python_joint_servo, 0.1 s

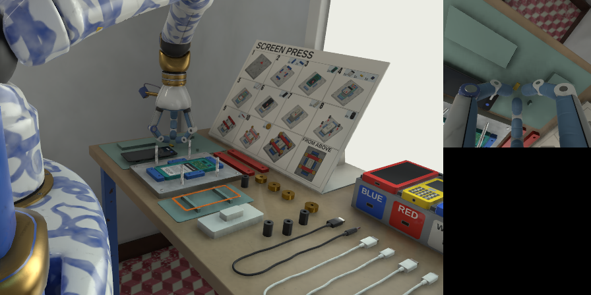R joints -111 -67 -127 81 -57 61 71, 492 -339 14, 0 0 -100, 25 -97 0, 17, tips 0 -16 133, 15 8 133, -14 8 133. Torso joints 527. Base. Camera -441 -117 359, 88 -33 -35, -33 -94 6
arm.servo_j([-1.941, -1.172, -2.215, 1.414, -1.002, 1.062, 1.240])
arm.gripper.move(0.017)
arm.move_thumb(0.000, -0.016, 0.133)
arm.move_index(0.015, 0.008, 0.133)
arm.move_middle(-0.014, 0.008, 0.133)
torso.move(0.527)
base.move(0.000, 0.000, 0.000)

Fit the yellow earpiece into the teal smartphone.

arm.servo_j([-1.945, -1.178, -2.218, 1.411, -1.006, 1.058, 1.241])
arm.move_thumb(0.000, -0.017, 0.133)
arm.move_middle(-0.014, 0.008, 0.132)
